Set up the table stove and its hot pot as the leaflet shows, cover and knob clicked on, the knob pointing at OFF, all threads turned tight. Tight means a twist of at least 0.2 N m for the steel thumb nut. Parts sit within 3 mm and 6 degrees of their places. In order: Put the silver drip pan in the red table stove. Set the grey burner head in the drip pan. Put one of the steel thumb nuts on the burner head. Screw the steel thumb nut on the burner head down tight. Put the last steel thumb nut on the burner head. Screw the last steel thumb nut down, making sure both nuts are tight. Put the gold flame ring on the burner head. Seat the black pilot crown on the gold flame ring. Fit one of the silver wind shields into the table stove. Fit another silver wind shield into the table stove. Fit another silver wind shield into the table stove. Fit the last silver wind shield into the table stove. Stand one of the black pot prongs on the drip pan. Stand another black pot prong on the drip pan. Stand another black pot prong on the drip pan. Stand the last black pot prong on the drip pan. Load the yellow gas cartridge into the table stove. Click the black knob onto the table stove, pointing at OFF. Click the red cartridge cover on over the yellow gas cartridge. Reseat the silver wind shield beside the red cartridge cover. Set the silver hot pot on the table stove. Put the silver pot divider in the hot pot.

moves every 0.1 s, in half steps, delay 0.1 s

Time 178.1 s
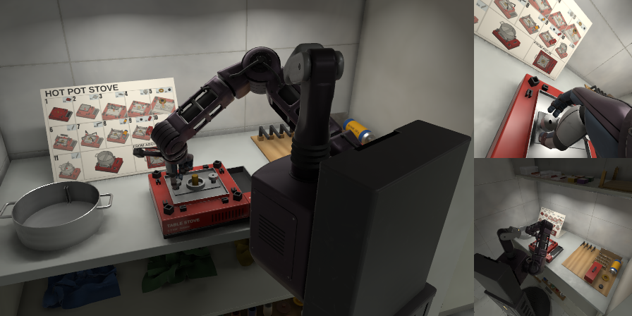C529 R464645475500600500494500600034t513516604i520563605m506563605r492533554l482533548e521567473

R502498498500400500500l500500501
R500498498500398500500e577530578
R500500498500398500500
R500500500500398502500l500500501
R500500498498398502500
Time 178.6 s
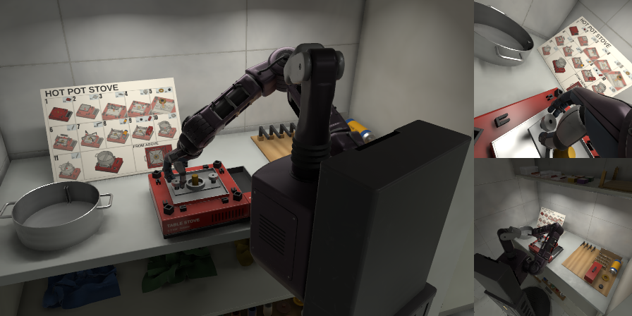C529 R464645475501600500424501565034t513516604i520563605m506563605r492533556l482533549e535571486

R500498498498400502500e556524534
R498498500500410502500
R496498499500418502500
R498500498500420500500e519572535
R498498500500418502500
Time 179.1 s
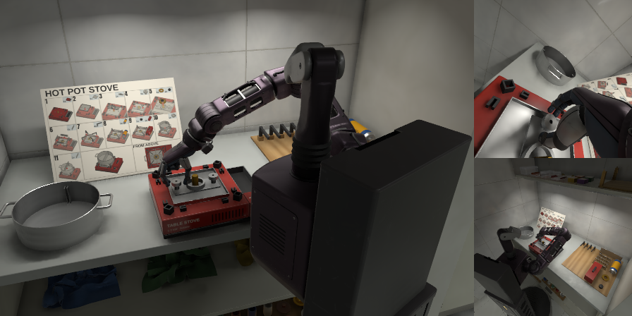C529 R464645475501600500402501481034t513516604i520563605m506563605r492533556l482533550e548582497

R500500500500412500500
R498500498500404500500
R499500496500398500500e448564498
R499500496500396502500e431544486
R501500496500410502500e432514478
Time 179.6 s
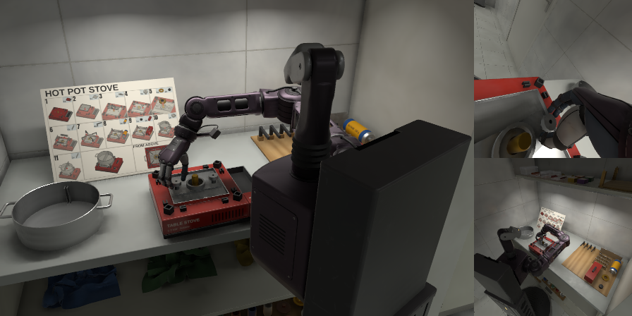C529 R464644475500600500441500419034t513516604i520563605m506563605r492533556l482533550e543599500

R501500496500446500500
R500500498502480500500
hold
hold
Rt500505500i500495500m500495500
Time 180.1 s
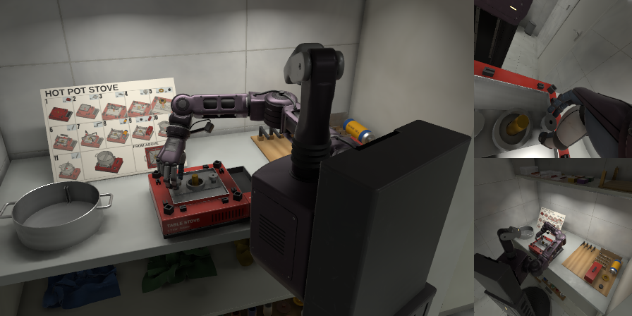C529 R464645475499600499471499404034t513516604i520563605m506563605r492533556l482533550e534601497

hold
Ri500495500m500494500
Rt500504500i500496500m500496500
Rt500506499m499496499l501500499
Rt502520494i499491497m499490496r500500498l501500498
Rt504532485i498484494m499484492
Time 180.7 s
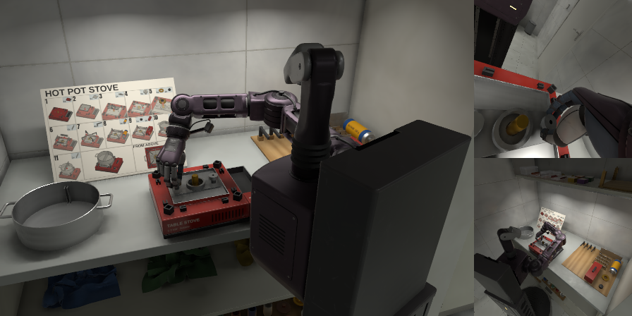C529 R464645475500600499471499404020t513523604i520556605m505556605r492533555l482533550e534601497

Rt504532485i498484494m499484492r500500497l500500498
Rt503530487m500484493l500500498
Rt503527488m500485494r500500498
Rt502524490i497487496m501487495r500500498l501500498
Rt501520493i498490498m500490497r500500498
R501498496500512500500t501514496i498493499m500493498r500500498l500500498
